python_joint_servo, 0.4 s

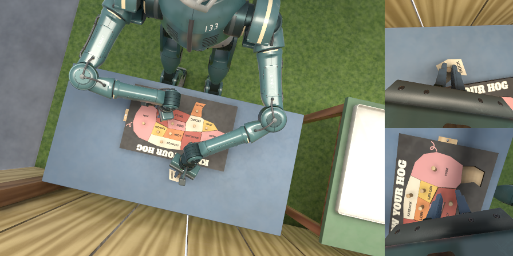R joints 86 19 -107 112 -107 93 160, 373 -85 81, 14 -30 -94, -90 -43 0, 32. L joints 77 23 -94 78 -125 55 50, 622 61 86, 52 -17 -84, -30 -95 0, 12. Torso joints 462. Base. Camera 500 84 1245, -8 -1 -100, -23 97 1
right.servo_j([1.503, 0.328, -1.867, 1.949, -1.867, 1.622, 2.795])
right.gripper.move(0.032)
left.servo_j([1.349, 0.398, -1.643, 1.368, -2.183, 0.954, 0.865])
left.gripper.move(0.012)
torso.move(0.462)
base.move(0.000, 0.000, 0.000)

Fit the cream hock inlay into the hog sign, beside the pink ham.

right.servo_j([1.564, 0.526, -1.920, 2.067, -1.945, 1.585, 2.594])
left.servo_j([1.373, 0.448, -1.681, 1.536, -2.098, 0.876, 0.654])
left.gripper.move(0.007)
